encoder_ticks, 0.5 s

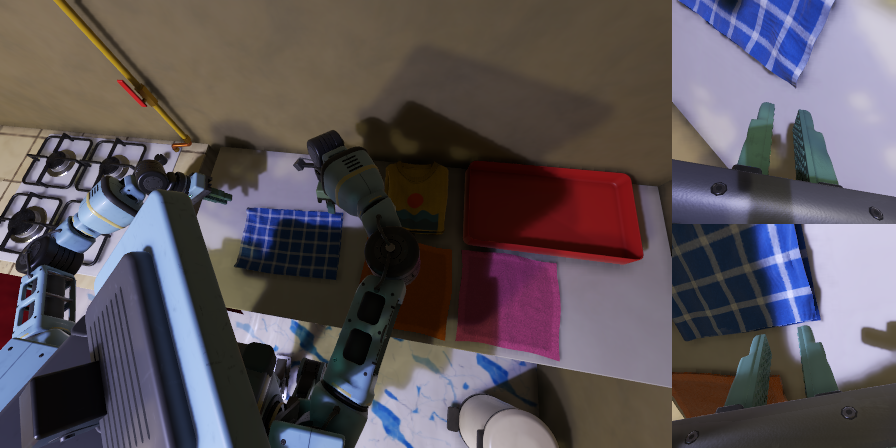R joints 120 20 -100 62 105 -94 -50, 587 -163 93, -26 0 -97, 97 0 -26, 24. L joints 95 47 -68 94 93 -65 -125, 574 170 86, 15 -55 -82, -22 79 -57, 18. Torso joints 382. Base. Camera 242 -317 898, 33 16 -93, 16 -98 -11
3413,2278,910,2750,3244,982,1484,24,3125,2579,1270,3116,3108,1309,627,18,382,0,0,2048

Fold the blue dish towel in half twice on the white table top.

3419,2293,906,2867,3221,1035,1574,69,3136,2625,1267,3205,3050,1314,790,59,382,0,0,2048
